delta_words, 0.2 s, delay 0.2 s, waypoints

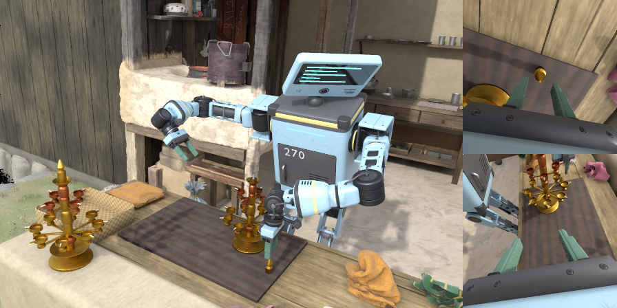R -152 578 1537, 65 68 -34, -47 0 -88, 68. L 179 799 1166, 0 100 0, -46 0 -89, 43. Base. Camera 900, 2 34 94, 100 -5 0

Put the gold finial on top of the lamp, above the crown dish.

R right 0 ccw 1 L down 15 near 1 B500500500
